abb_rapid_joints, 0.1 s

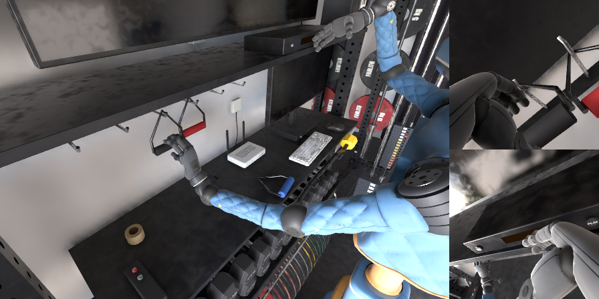R joints 95 45 -32 98 -83 89 -88, 438 -167 594, -6 89 -44, 98 -5 -22, 96, tips 17 -13 122, 29 106 124, 6 107 125, -18 107 121. L joints 45 6 15 46 -15 45 13, 735 369 283, 98 10 15, 15 1 -99, 60, tips 17 -8 124, 27 -85 125, 6 -85 125, -16 -85 121. Torso joints 718. Camera 98 757 722, 59 -60 -54, -73 -68 -4
T_ROB_R: MoveAbsJ [95.1,44.6,-32.5,98.3,-82.8,88.8,-88.0], vmax, fine, tool0;
T_ROB_R: g_MoveTo 96.0;
T_ROB_R: Set_thumb [16.8,-12.7,121.9];
T_ROB_R: Set_index [29.1,105.9,123.5];
T_ROB_R: Set_middle [5.6,107.0,124.6];
T_ROB_R: Set_ring [-18.0,106.8,121.1];
T_ROB_L: MoveAbsJ [44.9,6.5,14.5,46.2,-14.6,45.4,13.0], vmax, fine, tool0;
T_ROB_L: g_MoveTo 60.4;
T_ROB_L: Set_thumb [16.8,-7.9,123.6];
T_ROB_L: Set_index [27.0,-85.1,125.0];
T_ROB_L: Set_middle [5.6,-84.6,124.7];
T_ROB_L: Set_ring [-16.0,-84.6,121.3];
Set_torso [718.1];

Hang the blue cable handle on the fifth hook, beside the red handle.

T_ROB_L: Set_thumb [16.7,-7.7,123.7];
T_ROB_L: Set_index [26.7,-84.9,124.9];
T_ROB_L: Set_middle [5.6,-84.8,124.8];
T_ROB_L: Set_ring [-15.6,-84.9,121.3];
